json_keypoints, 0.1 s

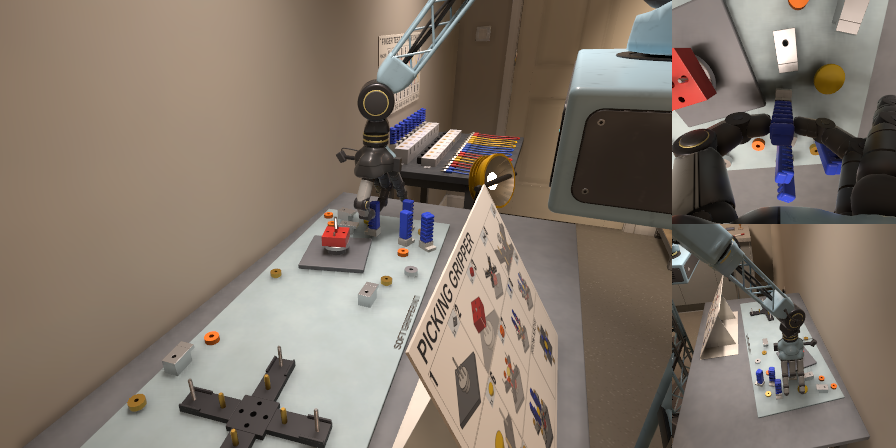R 556 -365 78, 1 0 -100, -5 -100 0, 21, tips 0 -25 157, 30 115 165, 0 19 159, -30 116 165. Camera 173 515 505, 44 -79 -43, -88 -47 -4
{"arm": {"points": [554.1, -365.2, 198.0, 556.6, -344.8, 78.0, 554.5, -385.9, 78.0], "thumb": [0.0, -25.5, 157.3], "index": [30.3, 115.3, 165.1], "middle": [0.0, 19.0, 159.1], "ring": [-30.3, 115.8, 164.6]}}

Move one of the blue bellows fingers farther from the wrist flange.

{"arm": {"points": [555.0, -365.8, 230.8, 557.1, -353.2, 110.8, 555.8, -378.8, 110.9], "thumb": [0.0, -22.0, 156.4], "index": [30.3, 109.3, 169.1], "middle": [0.0, 14.8, 157.4], "ring": [-30.3, 108.8, 169.6]}}
